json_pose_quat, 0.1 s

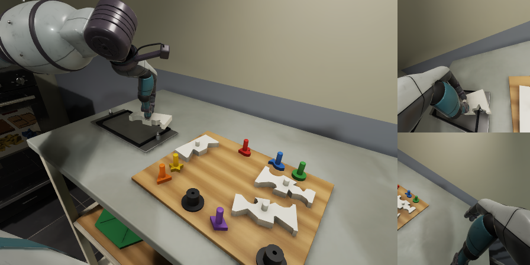R 383 -623 231, 1 0 -100, 94 -34 0, 119, tips 21 -14 152, 30 130 154, 6 130 155. L 674 18 99, 1 -1 -100, -96 -29 -1, 0, tips 21 -45 153, 24 -73 154, 9 -56 78. Camera 175 -281 362, 83 24 -51, 29 -96 3
{"right": {"position": [0.383, -0.623, 0.231], "rotation": [0.000, -0.820, -0.573, -0.004], "gripper": 0.119, "thumb": [0.021, -0.014, 0.152], "index": [0.030, 0.130, 0.154], "middle": [0.006, 0.130, 0.155]}, "left": {"position": [0.674, 0.018, 0.099], "rotation": [0.000, 0.802, -0.597, 0.006], "gripper": 0.000, "thumb": [0.021, -0.045, 0.153], "index": [0.024, -0.073, 0.154], "middle": [0.009, -0.056, 0.078]}}

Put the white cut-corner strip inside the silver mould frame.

{"left": {"position": [0.683, 0.043, 0.100], "rotation": [-0.002, 0.849, -0.529, 0.002], "thumb": [0.022, -0.051, 0.151], "index": [0.025, -0.067, 0.153]}}
